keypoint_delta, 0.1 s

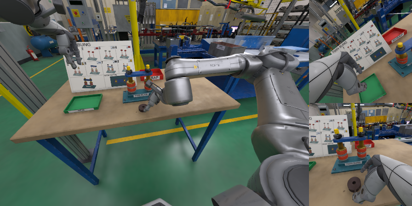R -35 326 402, -58 80 13, 22 0 98, 46, tips 12 8 134, 16 94 135, 7 47 80, -11 43 71. L -317 135 427, 1 100 0, 21 0 -98, 18, tips 15 -27 134, 17 -75 136, 7 -47 80, -11 -43 71. Base. Camera 370, 0 63 78, 100 0 0

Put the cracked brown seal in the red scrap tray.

R500502499498499498501499507t500499500i500500500m499500499r500500500 L499501500499499505501499496t500501500i499500500m500500500r500500500 B500500500
